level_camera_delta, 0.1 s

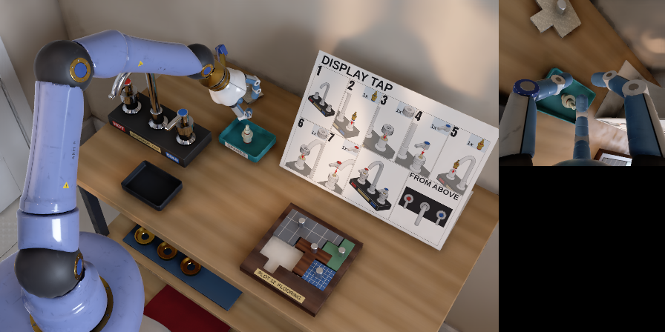R -12 1112 1048, 40 85 34, 85 -20 -49, 30, tips 0 -23 146, 20 11 146, -20 12 146. Base. Camera 1212, 0 79 61, 100 0 0

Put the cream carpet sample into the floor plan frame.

R497505552494482502500t500500500i500500500m500500500 B500500500
